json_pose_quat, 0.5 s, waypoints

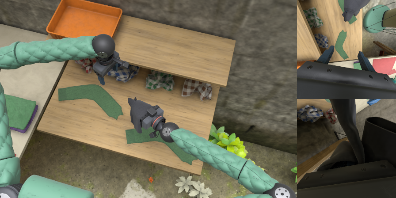R 640 -75 308, 47 88 -12, -85 48 20, 5. L 671 53 458, 0 0 -100, -93 36 0, 75. Base. Camera -19 -317 1705, 45 12 -89, 28 -96 1
{"right": {"position": [0.640, -0.075, 0.308], "rotation": [0.532, -0.318, 0.676, 0.397], "gripper": 0.005}, "left": {"position": [0.671, 0.053, 0.458], "rotation": [0.001, -0.568, 0.823, 0.001], "gripper": 0.075}, "base": [0.000, 0.000, 0.000]}

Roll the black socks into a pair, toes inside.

{"right": {"position": [0.639, -0.073, 0.303], "rotation": [0.573, -0.468, 0.591, 0.322], "gripper": 0.000}}
